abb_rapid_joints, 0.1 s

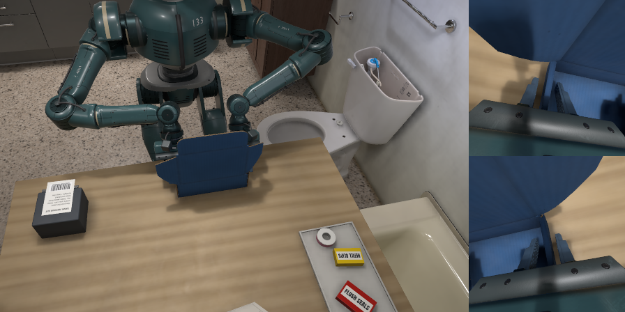R joints 70 30 -84 112 -138 89 82, 487 -77 43, 51 -2 -86, -3 -100 1, 34. L joints 100 36 -118 115 -126 64 91, 491 135 41, 51 1 -86, -2 -100 -3, 34. Torso joints 352. Base. Camera 1167 -98 924, -63 19 -75, 24 97 4
T_ROB_R: MoveAbsJ [69.8,29.9,-83.7,111.9,-138.3,88.7,81.6], vmax, fine, tool0;
T_ROB_R: g_MoveTo 34.0;
T_ROB_L: MoveAbsJ [99.5,36.0,-118.1,115.5,-126.1,64.4,90.6], vmax, fine, tool0;
T_ROB_L: g_MoveTo 33.9;
Set_torso [352.4];
Set_base [0.0,0.0,0.0];

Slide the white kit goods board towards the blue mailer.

T_ROB_R: MoveAbsJ [70.1,30.2,-83.1,112.5,-138.0,88.6,81.6], vmax, fine, tool0;
T_ROB_L: MoveAbsJ [100.0,36.8,-117.4,116.1,-125.9,64.3,90.6], vmax, fine, tool0;
Set_base [-0.1,-0.1,0.0];
